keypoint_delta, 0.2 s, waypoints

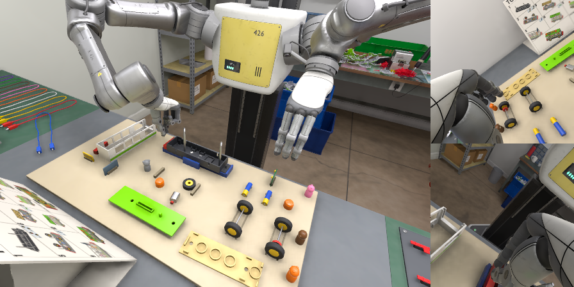R -138 419 628, 1 100 -1, 46 0 89, 0, tips 17 38 134, 19 55 136, 7 47 76, -11 44 68. L 189 289 432, 0 100 1, 47 0 88, 104, tips 9 10 133, 25 -112 135, 6 -113 135, -11 -113 131. Base. Camera 505, 4 59 80, 100 -6 0

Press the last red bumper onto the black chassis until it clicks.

R471500499478500467518500537t495471500i497535501m500500504r500500503 L500500500499500501500500501m500500500 B500500500
